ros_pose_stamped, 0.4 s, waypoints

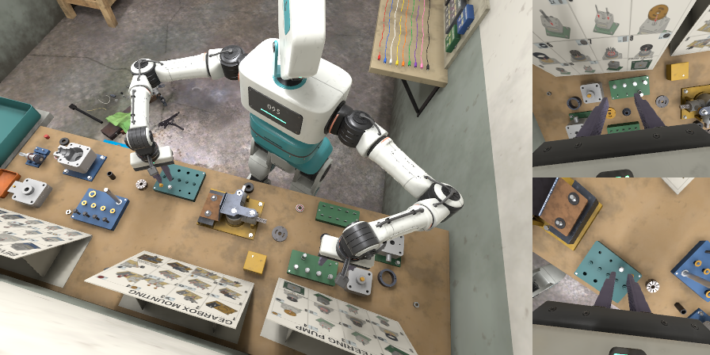R 465 -263 105, -1 0 -100, 77 -64 0, 26. L 400 400 212, 0 0 -100, 35 -94 0, 60. Base. Camera 674 333 1090, -39 -26 -88, -59 81 2
right_pose: {position: {x: 0.4652, y: -0.2633, z: 0.1052}, orientation: {x: 0.907, y: 0.422, z: -0.003, w: 0.000}}
right_gripper: {position: 0.0262}
left_pose: {position: {x: 0.4001, y: 0.4002, z: 0.2122}, orientation: {x: 0.984, y: 0.177, z: 0.001, w: 0.001}}
left_gripper: {position: 0.0600}
base: {forward: 0.0000, left: 0.0000, turn_left: 0.000}

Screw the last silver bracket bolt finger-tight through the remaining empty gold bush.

right_pose: {position: {x: 0.4658, y: -0.2627, z: 0.0448}, orientation: {x: 0.896, y: 0.444, z: 0.000, w: 0.000}}
left_pose: {position: {x: 0.4002, y: 0.4000, z: 0.2125}, orientation: {x: 0.984, y: 0.177, z: 0.001, w: 0.000}}
